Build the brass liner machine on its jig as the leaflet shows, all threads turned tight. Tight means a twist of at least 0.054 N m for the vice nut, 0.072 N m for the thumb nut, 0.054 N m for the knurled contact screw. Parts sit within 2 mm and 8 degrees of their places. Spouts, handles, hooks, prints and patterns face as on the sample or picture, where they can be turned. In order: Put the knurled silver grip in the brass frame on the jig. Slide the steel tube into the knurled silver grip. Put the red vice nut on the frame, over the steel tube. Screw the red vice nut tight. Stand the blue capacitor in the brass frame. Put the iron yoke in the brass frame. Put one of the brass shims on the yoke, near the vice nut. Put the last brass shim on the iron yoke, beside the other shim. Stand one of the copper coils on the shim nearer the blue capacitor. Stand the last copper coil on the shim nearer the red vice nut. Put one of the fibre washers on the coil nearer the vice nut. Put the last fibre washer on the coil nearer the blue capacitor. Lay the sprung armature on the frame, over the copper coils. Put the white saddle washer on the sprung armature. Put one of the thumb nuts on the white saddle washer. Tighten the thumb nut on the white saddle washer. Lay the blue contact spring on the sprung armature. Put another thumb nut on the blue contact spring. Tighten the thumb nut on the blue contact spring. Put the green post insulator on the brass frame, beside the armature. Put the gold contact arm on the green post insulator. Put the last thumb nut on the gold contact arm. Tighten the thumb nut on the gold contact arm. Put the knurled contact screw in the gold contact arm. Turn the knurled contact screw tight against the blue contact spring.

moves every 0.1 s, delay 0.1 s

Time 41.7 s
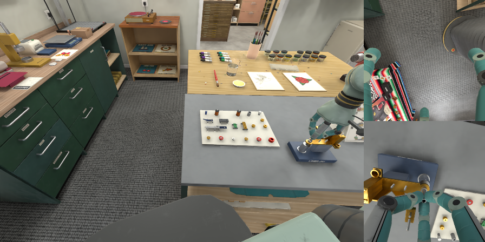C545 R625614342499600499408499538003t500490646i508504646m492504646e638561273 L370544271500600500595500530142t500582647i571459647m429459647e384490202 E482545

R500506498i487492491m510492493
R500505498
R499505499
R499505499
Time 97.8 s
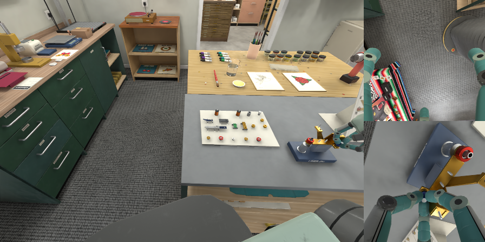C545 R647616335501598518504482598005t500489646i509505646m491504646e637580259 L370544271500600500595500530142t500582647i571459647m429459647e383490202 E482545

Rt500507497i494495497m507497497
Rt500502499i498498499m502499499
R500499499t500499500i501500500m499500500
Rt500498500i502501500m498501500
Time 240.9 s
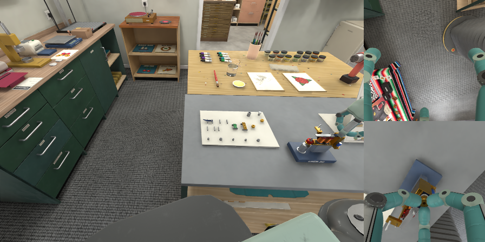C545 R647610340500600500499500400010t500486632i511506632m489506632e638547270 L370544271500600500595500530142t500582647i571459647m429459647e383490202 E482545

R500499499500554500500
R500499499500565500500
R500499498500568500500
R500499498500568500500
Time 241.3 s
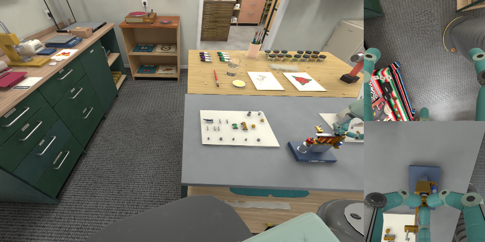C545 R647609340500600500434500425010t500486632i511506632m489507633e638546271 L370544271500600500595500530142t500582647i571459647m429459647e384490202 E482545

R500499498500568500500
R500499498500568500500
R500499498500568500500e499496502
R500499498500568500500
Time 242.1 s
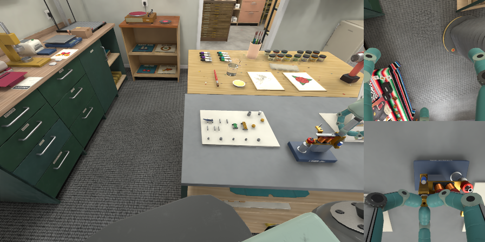C545 R647609340500600500422500562010t500487632i511506633m489507633e637541271 L370543271500600500595500530142t500582647i571459647m429459647e384490202 E482545

R499499498500568500500
R499499498500568500500
R499499499500568500500
R499499499500568500500
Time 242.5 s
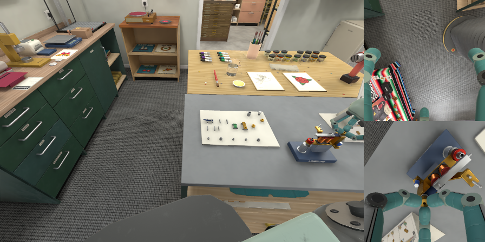C545 R647610340500600500492500600010t500487632i511507633m489507633e637539271 L370544271500600500595500530142t500582647i571459647m429459647e384490202 E482545

R500499499500567500500e497491504
R500499499500567500500
R500499498500568500500m504495496
R500499498500568500500
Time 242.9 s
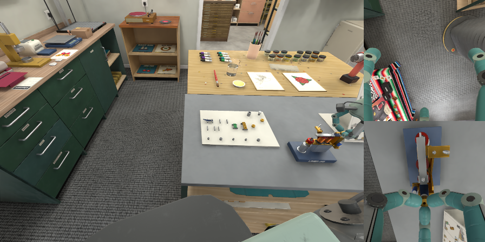C545 R647610340500600500573501568010t500487632i511506633m489507633e635534273 L370544271500600500595500530142t500582647i571459647m429459647e384490202 E482545

R500499498500568500500e495487506
R500499499500568500500
R500499498500568499500
R500499498500568499500
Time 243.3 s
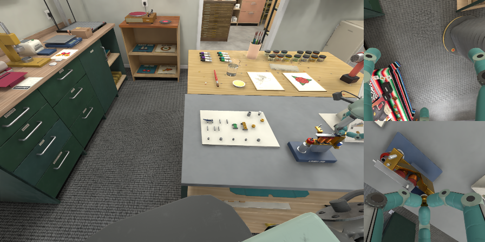C545 R647610340499600500600501493010t500487632i511506633m489506632e633528275 L370544271500600500595500530142t500582647i571459647m429459647e384490202 E482545

R500499498500555499500
R500499499500534500500
hold
hold
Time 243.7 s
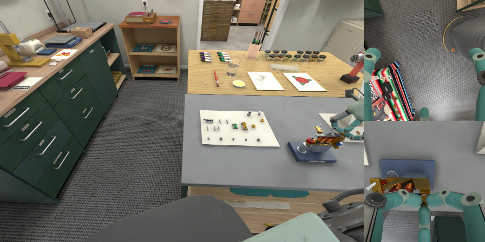C545 R647610340500600499585500447010t500487632i511506633m489506632e631524277 L370544271500600500595500530142t500582647i571459647m429459647e384490202 E482545

Rt500503499i496499497m503497498
hold
Rt500501499i498499499m502499499
Rt500500499i500499500m501500500
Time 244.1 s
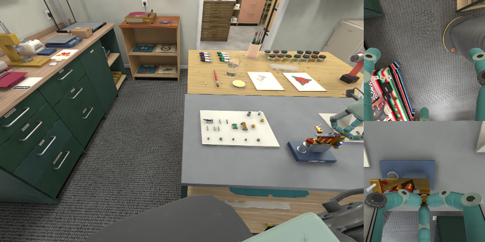C545 R647610340500600500584500446010t500486632i511506633m489506633e631524278 L370544271500600500595500530142t500582647i571459647m429459647e384490202 E482545

Rt500498500i502501500m499501500
Rt500497500i503501500m498502500
hold
Rm498501500
R499498498501488500500i501501500
R499497498501467500500
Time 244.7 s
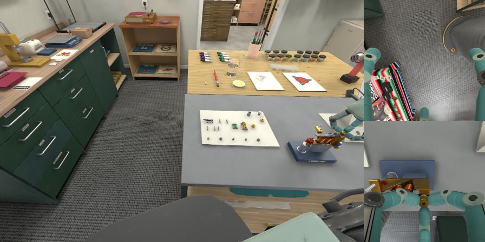C545 R647610340500600499584500446016t500484632i514507633m487508633e631524277 L370544271500600500595500530142t500582647i571459647m429459647e384490202 E482545

R499496498500446500500
R499497499500435500500
R499498499500433500500
R499498499500433500500
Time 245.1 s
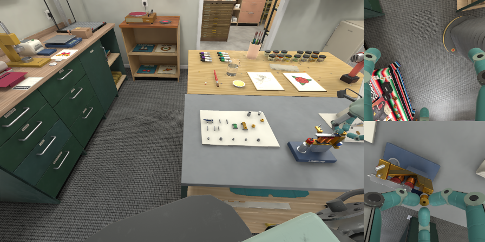C545 R647609340500600500600500494016t500484632i514508633m486508632e633528275 L370544271500600500595500530142t500582647i571459647m429459647e384490202 E482545

R499498498500432500500
R499498498500432500500
R499499499500432500500
R499499499500433500500
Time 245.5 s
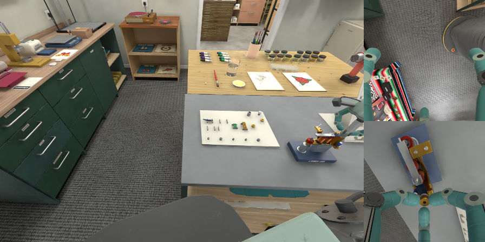C545 R647609340500600500573500568016t500484632i514508633m486508633e635533273 L370544271500600500595500530142t500582647i571459647m429459647e384490202 E482545

R499499499500432500500
R500498498500432500500e504516497
R500498498500432500500
R500498498500432500500
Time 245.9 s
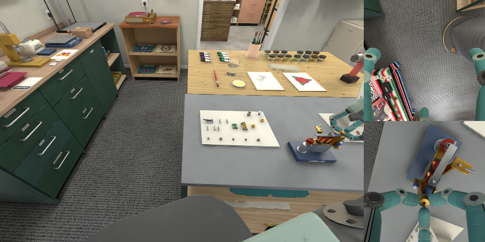C545 R647609340500600500501500600016t500484632i514508633m486508633e636538272 L370544271500600500595500530142t500582647i571459647m429459647e384490202 E482545

R499499498500432500500
R499499498500432500500
R499498499500433500500
R500498499500433500500
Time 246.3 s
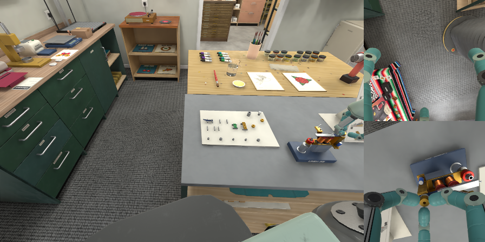C545 R647610340500600500421500562016t500484632i514508633m486508633e637542271 L370544271500600500595500530142t500582647i571459647m429459647e383490202 E482545

R500498499500432500500
R500499498500432500500
R500499499500432500500
R499499499500432501500
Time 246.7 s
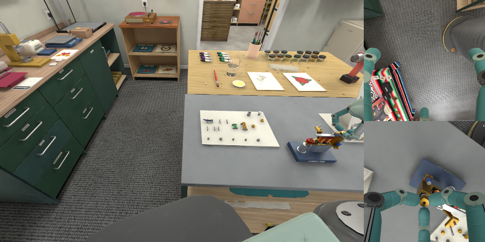C545 R647609340500600500400500496016t500484632i514508633m486508633e638544271 L370544271500600500595500530142t500582647i571459647m429459647e383490202 E482545

R499498499500432501500e501510501
R499498498500432500500
R500499499501432500500
R500500499501432500500
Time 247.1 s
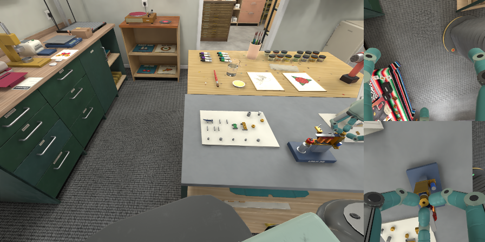C545 R647610340500600500442500418016t500484632i514508633m486508632e638547271 L370544271500600500595500530142t500582647i571459647m429459647e383490202 E482545

R499501499500445500500
R499500499500466500500
hold
hold
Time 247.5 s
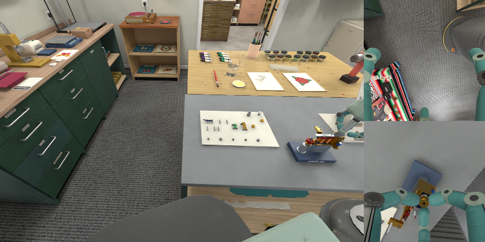C545 R647610340500600500498500400016t500484632i514508633m486508632e638548271 L370544271500600500595500530142t500582647i571459647m429459647e383490202 E482545

hold
Rt500504500i496498500m504498500
Rt500505500
Rt500505500i495498500m504498500
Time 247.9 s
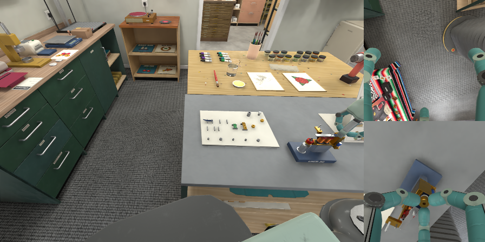C545 R647610340500600500499500400013t500485632i513507633m487507633e638548271 L370544271500600500595500530142t500582647i571459647m429459647e383490202 E482545

Rt500500499i499500499m501500499
Rt500502498i496498497m504498497
Ri495497496m505497496
R500498498500504500500t500502499i497498498m503498498
R499498498500524500500
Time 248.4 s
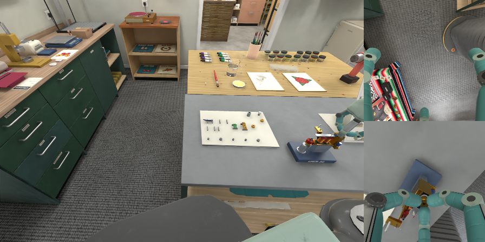C545 R647610340500600500499500400011t500486632i511506632m489506632e638548271 L370544271500600500595500530142t500582647i571459647m429459647e383490202 E482545

R499498499500546500500
R499499499500564500500
R499499499501570500500e500499501
R499499498500572500500i497499498m503498498
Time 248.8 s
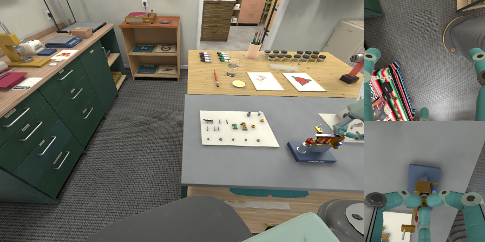C545 R647610340500600500448499415010t500486632i512506632m489507632e638547271 L370544271500600500595500530142t500582647i571459647m429459647e383490202 E482545

R499499498500572500500t500502498i496499497m504497497
R499499498500572500500t500503498
R500499499500571500500i496499498
R500499498500571500500
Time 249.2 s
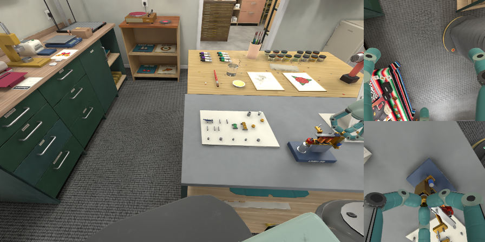C545 R647610340500600500401500484010t500486632i511506632m489506632e638545270 L370544271500600500595500530142t500582647i571459647m429459647e384490202 E482545

R500499498500571500500
R500499498500572500500
R499499499499572500500
R499499499500572500500e498494503
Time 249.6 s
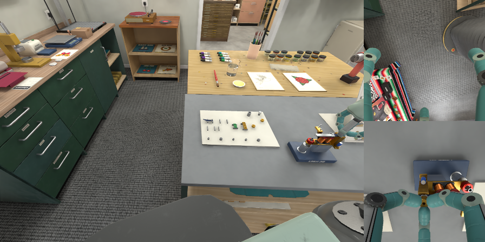C545 R647610340500600500423500563010t500487632i511506632m488507632e637542271 L370544271500600500595500530142t500582647i571459647m429459647e384490202 E482545

R499499498500571500500
R499499498500571500500
R500499498500572500500
R500499499500572500500i497498498m504496497e498493504
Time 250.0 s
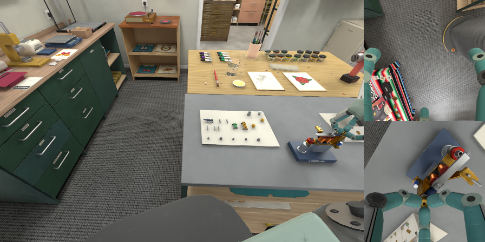C545 R647610340500600500508500600010t500487632i511507632m488507632e636538272 L370543271500600500595500530142t500582647i571459647m429459647e384490202 E482545

R500499498500572500500
R499499498500571500500t500502499
R499499498500572500500
R499499498500572500500
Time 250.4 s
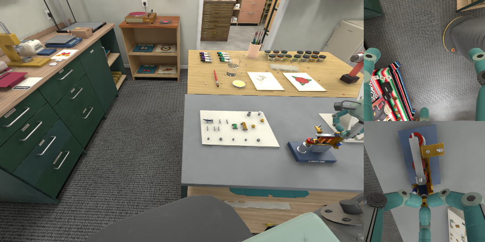C545 R647610340500600500573500568010t500487632i512506632m489507632e636536272 L370544271500600500595500530142t500582647i571459647m429459647e384490202 E482545

R499499499500572500500m503495497
R500499499501571500500i495500498
R500500499501567500500
R500500499500548500500
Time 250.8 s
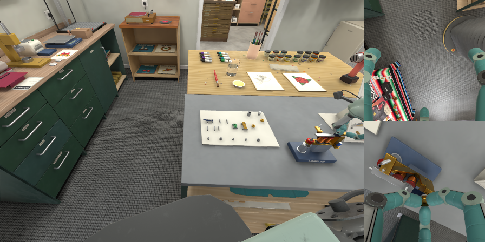C545 R647610341500600500599500489010t500487632i513505632m489507632e634529275 L370544271500600500595500530142t500582647i571459647m429459647e384490202 E482545

R500500499500525500500
hold
hold
hold
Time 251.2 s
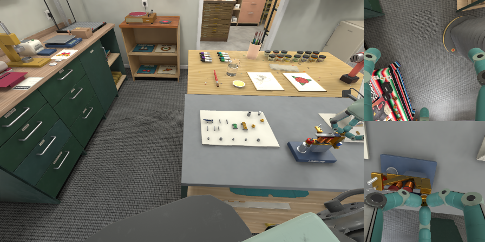C545 R647610341500600500591500458010t500487632i512505632m489507632e632525277 L370544271500600500595500530142t500582647i571459647m429459647e384490202 E482545

R499500499t500501499i497501499m501497499
Rt500501500i500499500m501500500
Rt500498500i502501500m499501500
Rt500497500i503501500m498501500
hold
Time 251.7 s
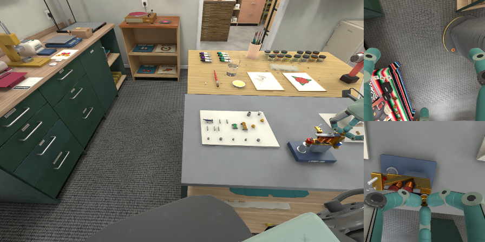C545 R647610341500600500591500458011t500486632i513506632m489508632e632525277 L370544271500600500595500530142t500582647i571459647m429459647e384490202 E482545

hold
R500498499500487500500m498501500
R500496498500465500500
R499496498500444500500e509520491
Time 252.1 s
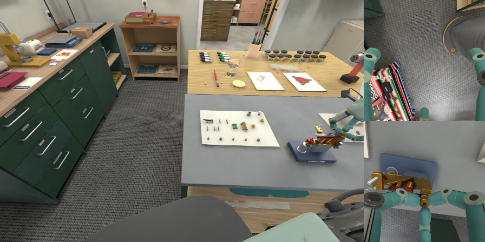C545 R647610340500600500596500471016t500484632i515507632m487509632e632527276 L370544271500600500595500530142t500582647i571459647m429459647e384490202 E482545

R499496498500432500500i500501500
R499498499500429500500m499500501
R500499499500429500500
R500499499500429500500t500500501
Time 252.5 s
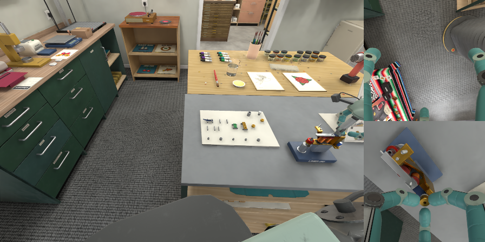C545 R647609341500600500586500551017t500484632i515507632m486509632e635533273 L370544271500600500595500530142t500582647i571459647m429459647e383490202 E482545

R499498498500429500500i500501500m500499500
R499498498500429500500
R499498498500429500500
R499498498500429500500
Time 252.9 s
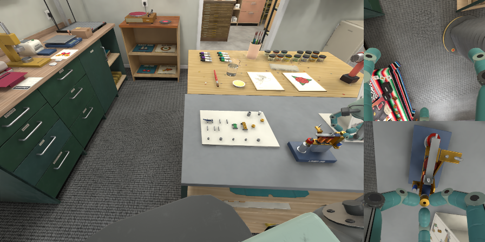C545 R647609340500600500529500596017t500484633i515508632m485508633e636537272 L370544271500600500595500530142t500582647i571459647m429459647e384490202 E482545

R500499498500429500500
R499499499500429500500
R500499499500429500500e502513499
R500498499500429500500
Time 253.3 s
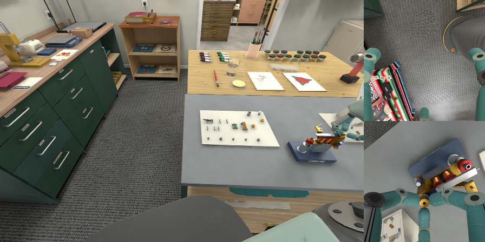C545 R647610340500600500447500585017t500484633i515508632m485508633e637540271 L370544271500600500595500530142t500582647i571459647m429459647e384490202 E482545

R500498498500429500500
R499500498500429500500
R499503498501429500500
R499504499501442500500
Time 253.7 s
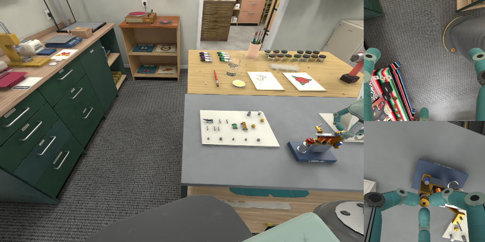C545 R647610340500600500400500506017t500484633i515508632m485508633e638544271 L370544271500600500595500530142t500582647i571459647m429459647e384490202 E482545

R500502499500465500500
R499500499500486500500
hold
hold
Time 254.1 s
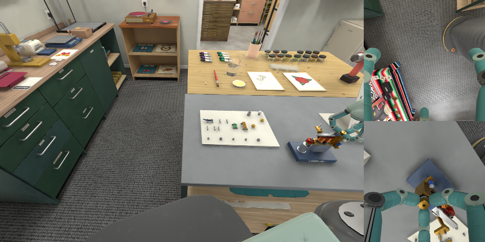C545 R647611340500600500403500475017t500484633i515508632m485508633e638545271 L370544271500600500595500530142t500582647i571459647m429459647e384490202 E482545

R500498498
Rt500505500i496498500m504498500
hold
Rt500500499m504498500
Rt500499499i496498500m500500499
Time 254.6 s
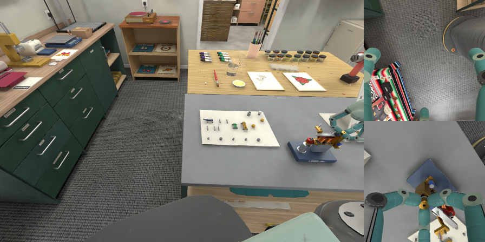C545 R647611340500600500403500476013t500486634i512507633m487508633e638544270 L370544271500600500595500530142t500582647i571459647m429459647e384490202 E482545

Rt500505496i495497496m506496495
Rt500511494i490494492m512493491
Rt500511494i490494491
Ri491495493
R499498499500507500500
R498498499500521500500
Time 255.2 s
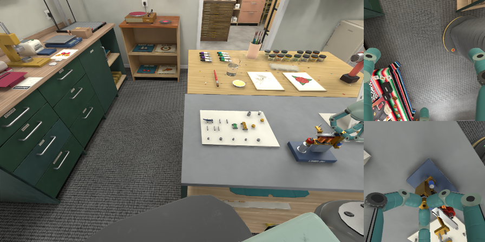C545 R647611340500600500403500476010t500487632i511506632m488507632e638544270 L370544271500600500595500530142t500582647i571459647m429459647e384490202 E482545

R498498499500535500500
R498498499500542499500
R498498499500544499500t500510494i488495491m511491491e500500501
R498498499500544500500t500508495i488497493m509491493
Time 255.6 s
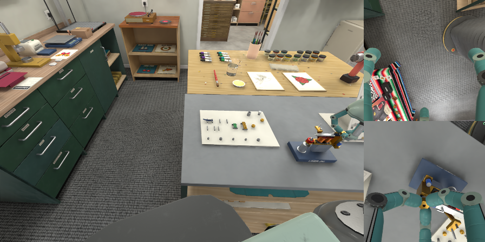C545 R647611340500600500401500515010t500487632i512504632m489508632e637543271 L370544271500600500595500530142t500582647i571459647m429459647e383490202 E482545

R499498499501536500500i488497492
R499498499501522500500t500510494i486497491m510490491
Rt500511493i484497490m511488490
Rt500512492i483496488m513487488
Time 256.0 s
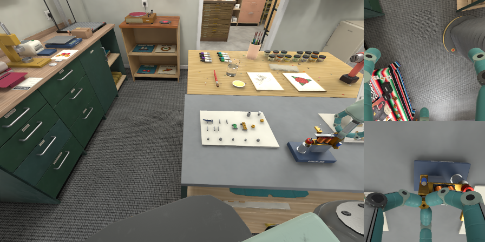C545 R647612340500600500414500551010t500487633i512503632m490509632e638544271 L370544271500600500595500530142t500582647i571459647m429459647e383490202 E482545

Ri483497488
Rm512486488
R499498499500508500500i482497488
R499498499500523500500
R499498499500536500500
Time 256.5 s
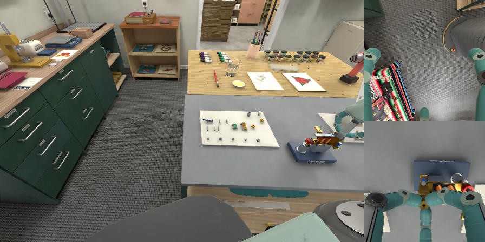C545 R647612340500600500416500554010t500487633i512503632m489509632e637544271 L370544271500600500595500530142t500582647i571459647m429459647e383490202 E482545

R499498499500543500500
R499498499500537500500i482498487m512485488
R499498498500523500500
hold
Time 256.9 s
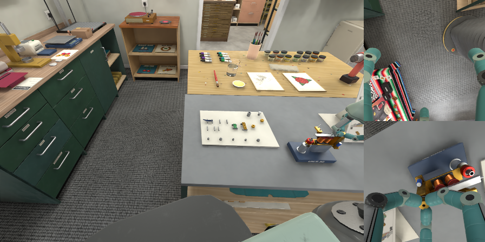C545 R647611340500600500448500586010t500487633i512503632m490509632e637542271 L370544271500600500595500530142t500582647i571459647m429459647e383490202 E482545

Ri481499487m511483487
hold
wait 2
Rt500509494i487497491m511488490
Rt500503498i495500497m503495497
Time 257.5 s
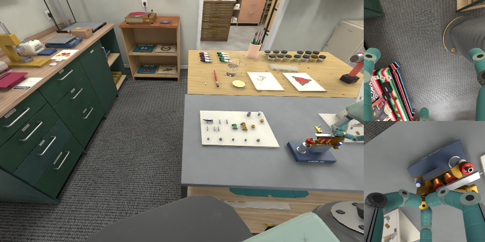C545 R647611340500600500452500588010t500487633i512504632m489510633e637541271 L370544271500600500595500530142t500582647i571459647m429459647e383490202 E482545

Rt500499500i501500500m499500500
Rt500498500i502501500m498501500
Rt500496500i503502500m497501500
hold
